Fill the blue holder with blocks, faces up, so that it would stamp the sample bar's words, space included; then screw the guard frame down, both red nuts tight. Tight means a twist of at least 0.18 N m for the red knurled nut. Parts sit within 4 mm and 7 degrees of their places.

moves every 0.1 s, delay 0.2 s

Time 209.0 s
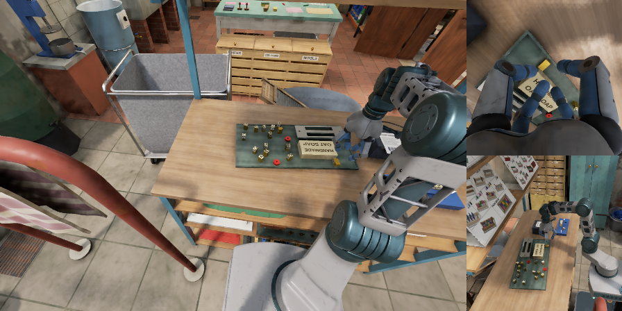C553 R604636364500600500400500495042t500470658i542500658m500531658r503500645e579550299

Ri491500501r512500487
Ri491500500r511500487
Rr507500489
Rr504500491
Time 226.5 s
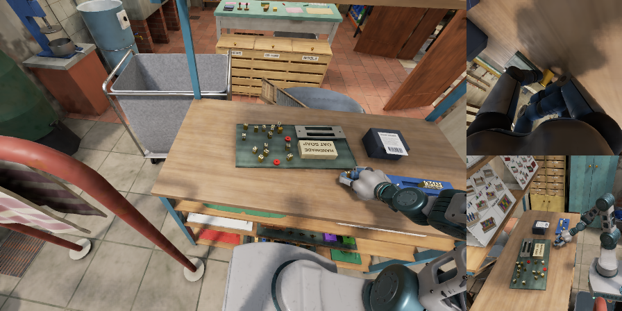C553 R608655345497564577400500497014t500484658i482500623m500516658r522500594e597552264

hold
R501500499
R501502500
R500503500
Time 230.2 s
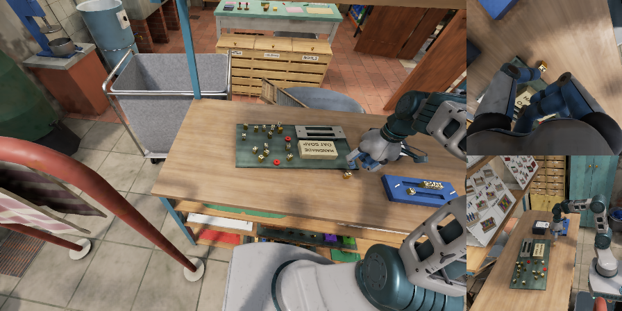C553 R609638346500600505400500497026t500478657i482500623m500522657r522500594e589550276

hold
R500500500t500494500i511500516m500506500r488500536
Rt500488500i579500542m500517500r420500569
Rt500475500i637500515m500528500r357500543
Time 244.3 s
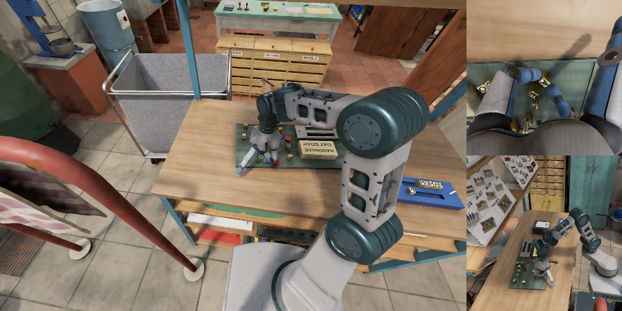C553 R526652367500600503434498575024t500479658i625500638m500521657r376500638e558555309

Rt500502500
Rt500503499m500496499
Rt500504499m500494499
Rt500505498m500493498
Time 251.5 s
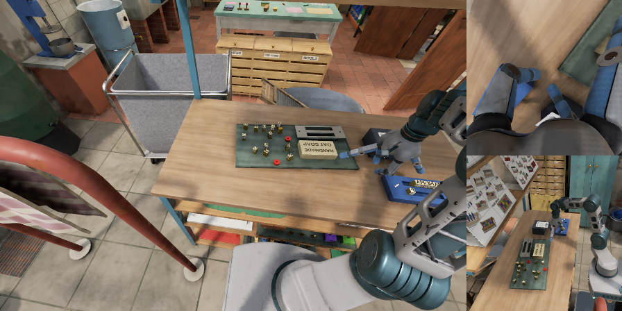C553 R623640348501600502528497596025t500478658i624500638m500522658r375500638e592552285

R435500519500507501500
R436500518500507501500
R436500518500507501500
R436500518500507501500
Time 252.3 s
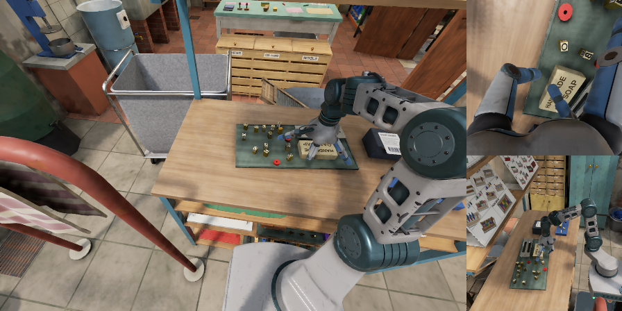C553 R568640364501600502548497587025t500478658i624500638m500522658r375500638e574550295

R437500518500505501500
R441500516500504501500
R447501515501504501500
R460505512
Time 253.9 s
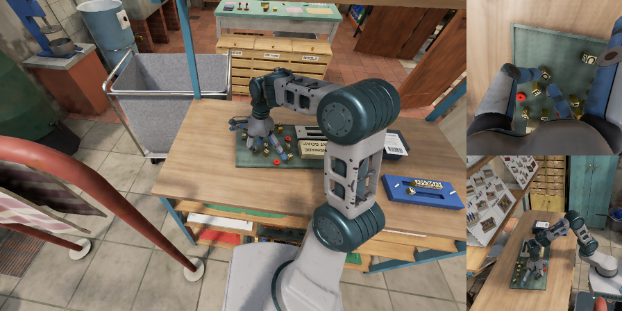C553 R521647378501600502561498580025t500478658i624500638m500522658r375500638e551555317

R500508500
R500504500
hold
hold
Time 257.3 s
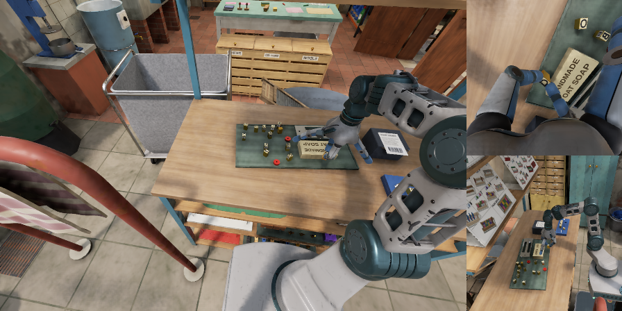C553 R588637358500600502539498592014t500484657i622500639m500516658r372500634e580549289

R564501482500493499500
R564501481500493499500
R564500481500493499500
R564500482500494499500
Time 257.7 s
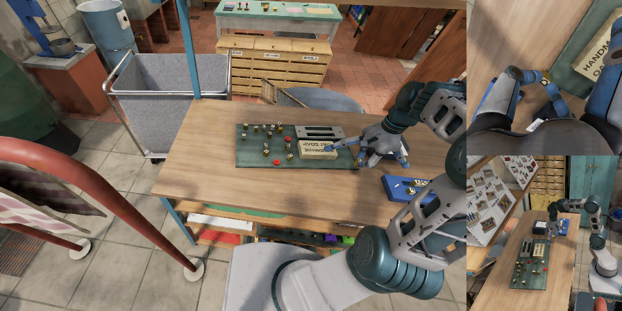C553 R615637350500600502529498596014t500484657i622500639m500516658r372500634e588550285

R563500482500495499500e528511500
R560501483500495499500
R556503484500496499500
R543510488500498499500
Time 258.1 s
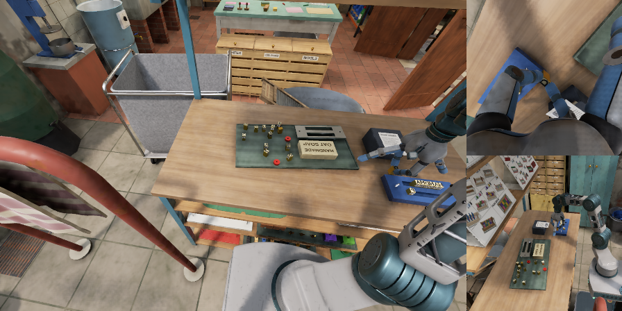C553 R643637342500600502520498598014t500484657i622500639m500516658r372500634e599553285

R529518493500499499500
R515520497
R506517500
R501510500
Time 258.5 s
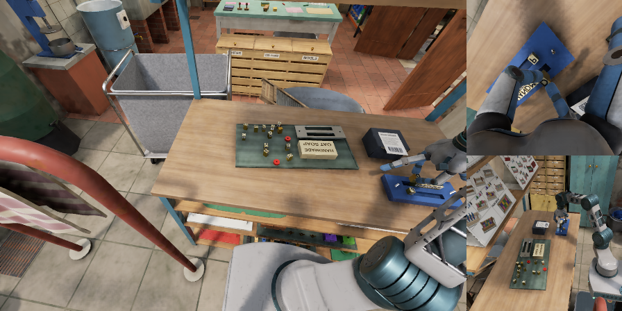C553 R659642337500600502516499599014t500484657i622500639m500516658r372500634e609559287

hold
hold
hold
hold
hold
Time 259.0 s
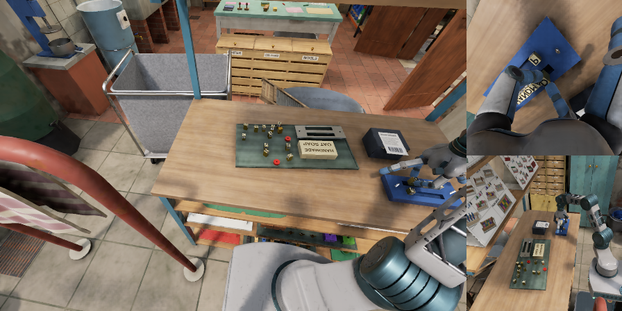C553 R660646337500600502516498599014t500484657i622500639m500516658r372500634e611560287

R501501500500501500500
R502502500500502500500
R501504501
R500505501
R500505500
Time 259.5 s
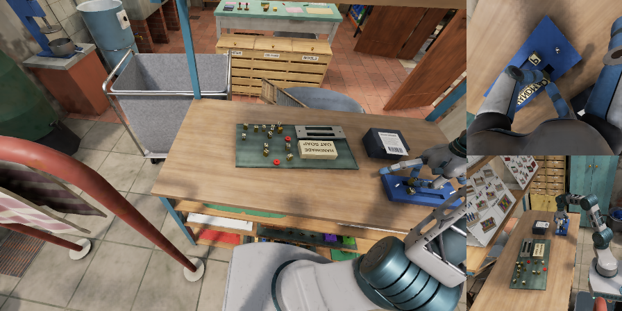C553 R661646337501600502518498598014t500484657i622500639m500516658r372500634e611560288

R501504499
R501504500
R501505500
R500504500
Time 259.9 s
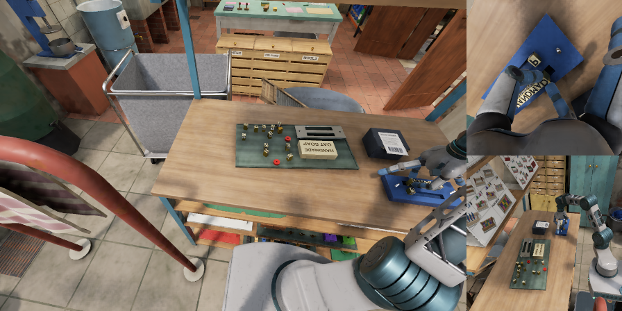C553 R661649337500600501518498598014t500484657i622500639m500516658r372500634e612561288

hold
R500500500
hold
Rt500501500m500499500
Rt500501500i502500499m500499500
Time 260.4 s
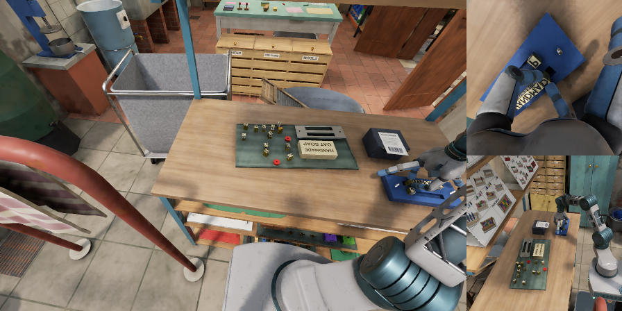C553 R661650337501600502518498598014t500484657i622500639m500516658r372500634e612561288

Rt500499500i501500500m500500499
R500496500t500498499i499500501m500502499
R500490500t500496499m500504499
R500483500i499500500
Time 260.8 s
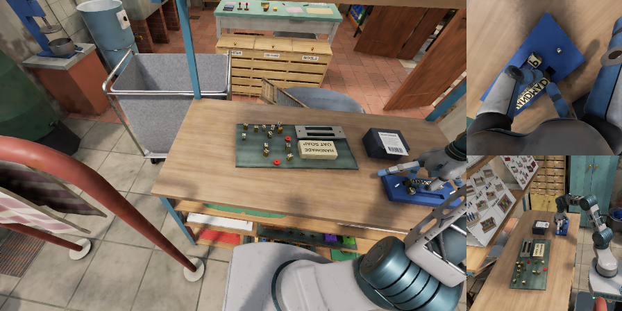C553 R661650337500600502518498598017t500482658i624500638m500518658r372500634e612561288

R499478500r501500502
R493481501500502500500i501500499r503500503
R485488504500505500500
R470494509500510501500r502500502
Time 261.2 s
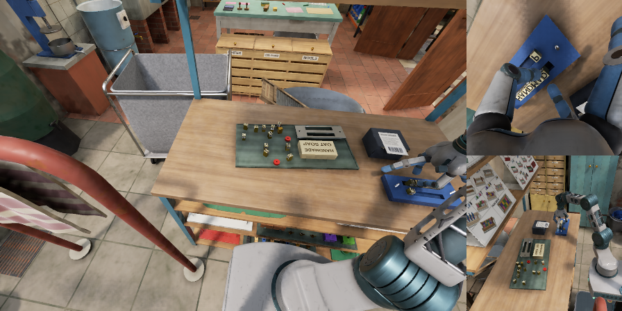C553 R661642337501600502518498598023t500479657i622500639m500521657r373500635e611559287

R454498514500516501500i501500500r501500501
R442499516500522500500r501500501e473488496
R437500517500526501500
R436500517500529501500
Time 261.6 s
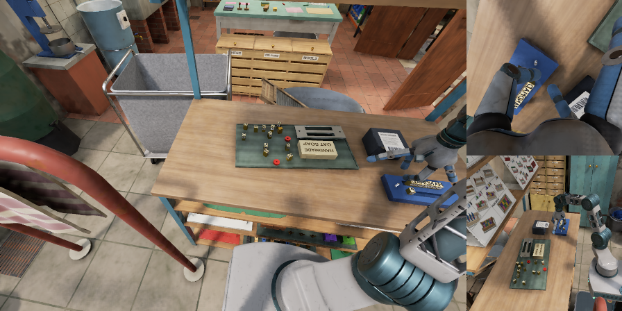C553 R646640342501600502537498593024t500479657i624500638m500521657r375500637e603555287

R435500519500532501500
R435500519500534502500
R436499518500536502500
R436500519500537502500
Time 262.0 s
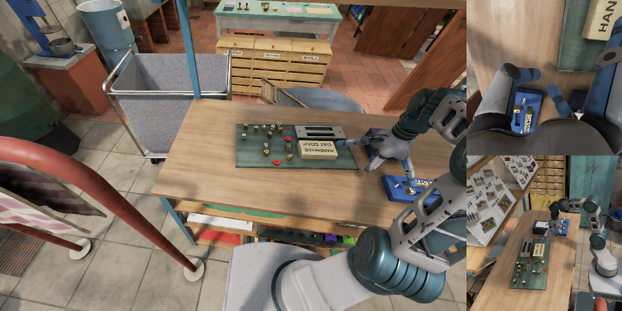C553 R618640349501600502574498568024t500479657i624500638m500521657r376500638e591551286

R435500519500537501500
R435500518500537501500
R436500518500537501500e481500514
R436500519500536502500
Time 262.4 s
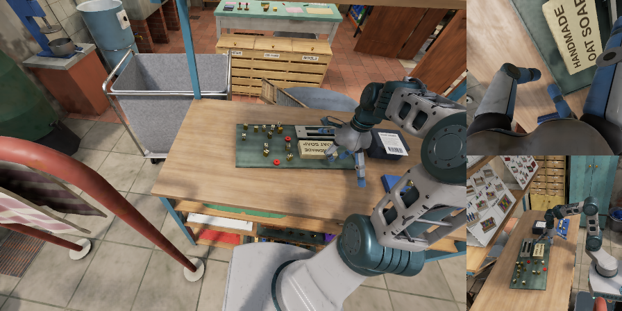C553 R590640357501600502598498519024t500479657i624500638m500521657r376500638e581549289

R436499519501534502500
R436499518501532501500
R436500518500530501500
R440500517500526501500
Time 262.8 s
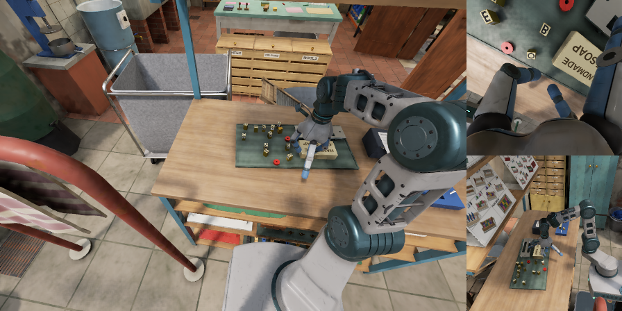C553 R563640365501600502595500468024t500479657i624500638m500521657r376500638e571549296

R445500516500521501500
R456503513501515501500
R469509509501510501500
R483513505501505500500
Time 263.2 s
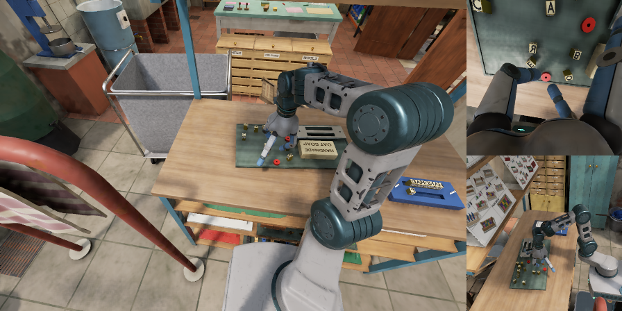C553 R538640372501600501577500436024t500479657i624500638m500521657r376500638e559550306

R493516502500502500500
R498512501
R501506500
hold
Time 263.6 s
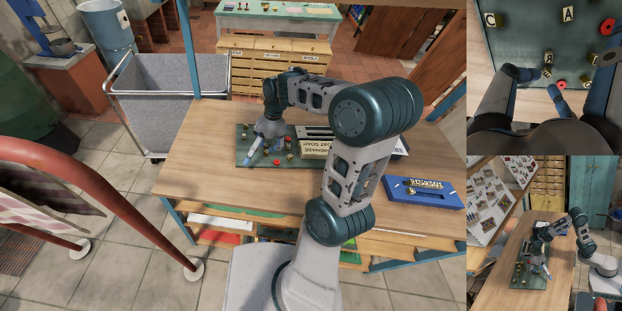C553 R531646374501600501572500431024t500479657i624500638m500521657r376500638e554551311

hold
R502501500500499500500
R504504501
R503509501
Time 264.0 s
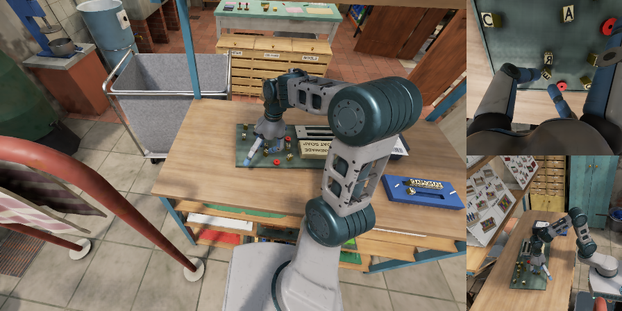C553 R531647374501600502572501431024t500479657i624500638m500521657r376500638e554551312

R501512500
R500511500
R500508500
R500504500
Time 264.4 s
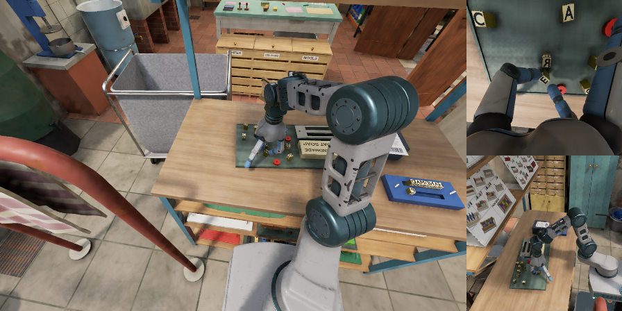C553 R532651374501600501573500431024t500479657i624500638m500521657r376500638e554552313

hold
hold
Rt500505500i504500496m500494500r497500497
hold
hold
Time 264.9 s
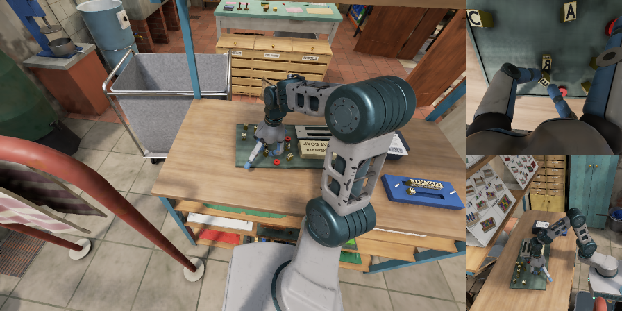C553 R532652375501600502573501431024t500479657i624500638m500521657r376500638e553552314

hold
Rt500503501m500496500
Rt500504500m500495499
Rt500505500m500493498
Rt500506498m500492497
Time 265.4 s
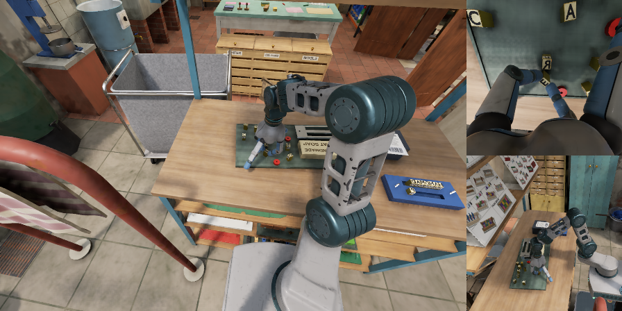C553 R532652375501600502573501431015t500483658i628500634m500517658r373500635e553552314

Rm500492496
Rt500505496m500491495
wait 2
R500489500
R500476499500499500500e507497491
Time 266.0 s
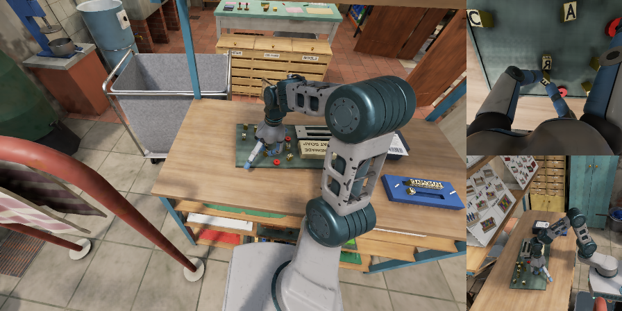C553 R532652374501600501573501431014t500484658i628500634m500516658r373500635e553552314

R503466498500497500500
R510464497500494500500
R522473494500489500500
R536486489500485500500
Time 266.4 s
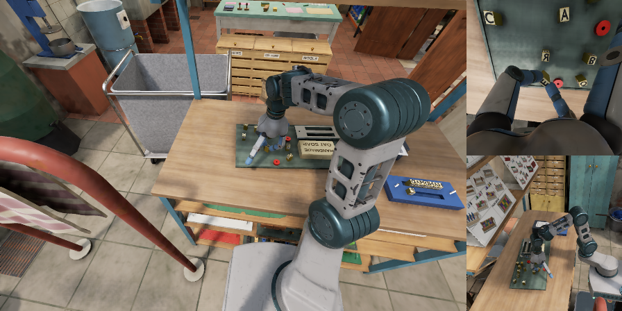C553 R533642374501600502575501434014t500484657i628500634m500516658r373500635e555551310

R551495485499479500500
R560499483499474499500
R563501481500469499500
R563500480500466499500
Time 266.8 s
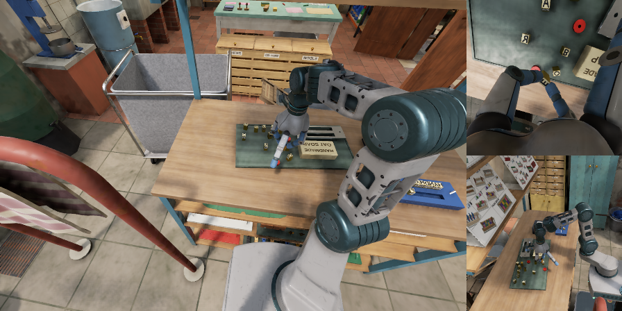C553 R550636369500600502590501456014t500484657i628500634m500516658r373500635e564549302

R563500481499465499500
R563500482499463499500
R564501482500462499500
R564500481500462499500
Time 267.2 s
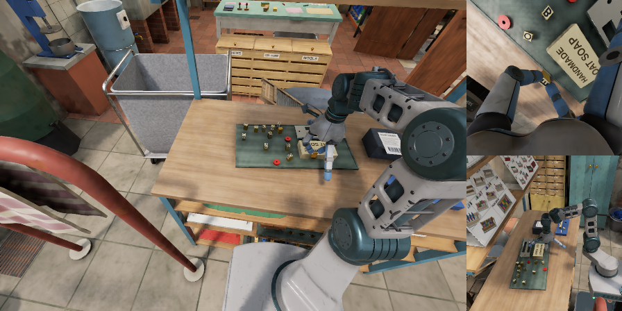C553 R578636361500600502600500505014t500484657i628500634m500516658r373500635e574549292

R563500481500462499500e523503489
R563500481500462499500e524505491
R563500481500463499500e523505494
R563500481500465498500e523505497
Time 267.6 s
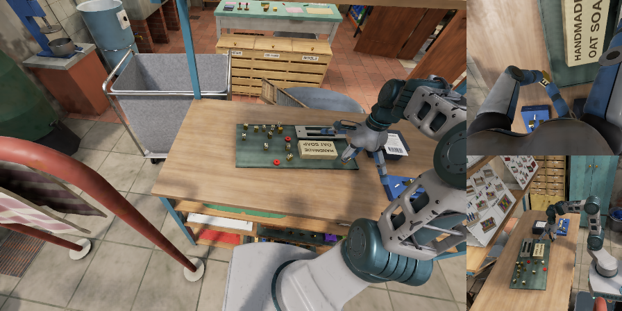C553 R605637353500600502581499558014t500484657i628500634m500516658r373500635e584549286

R563501482500468498500e525507499
R562501481500470499500
R560501482500475499500
R554502484500480499500
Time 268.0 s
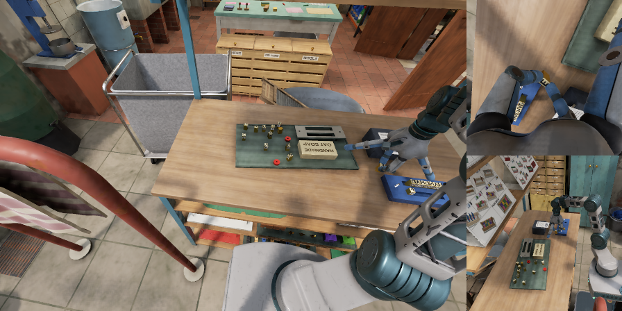C553 R632637344500600502543498590014t500484657i628500634m500516658r373500635e594552284

R542510489500486499500
R529518493500492498500
R515520497
R505517500
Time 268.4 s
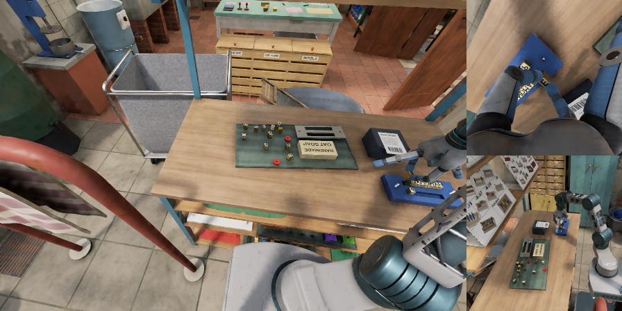C553 R653640338499600502517498599014t500484657i628500634m500516658r373500635e605556285

R500510501
R499504501500500500500
hold
hold
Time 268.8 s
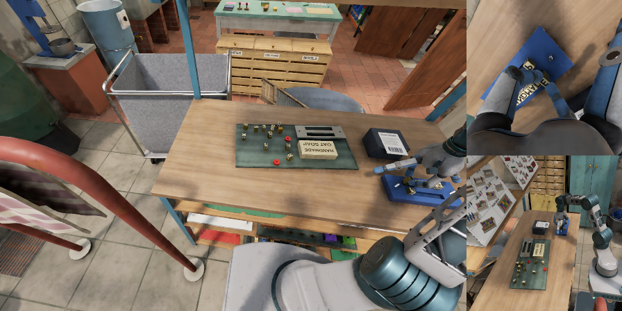C553 R656646337500600502516498599014t500484657i628500634m500516658r373500635e608558287

hold
R502500500500499500500
R504502500500498500500
R503504500
R501505500
